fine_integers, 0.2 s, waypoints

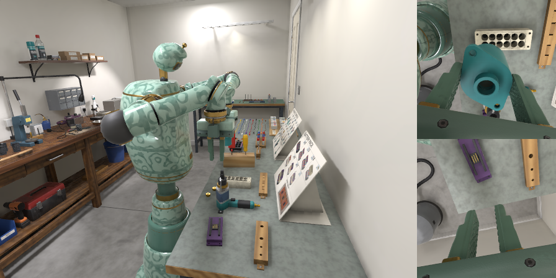R 330 -413 325, 0 0 -100, 100 -9 0, 22. L 325 22 274, -1 0 -100, 95 -32 -1, 58. Base. Camera 419 -1145 613, -15 94 -29, 99 14 -4
32981,-41318,32539,23207,21162,25,2218,32519,2169,27361,-25529,-18249,60,5778,0,0,0

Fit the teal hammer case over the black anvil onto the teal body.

32970,-41303,32550,23213,21168,44,2218,32489,-3561,26461,-26447,-17047,115,4742,0,-4,-2
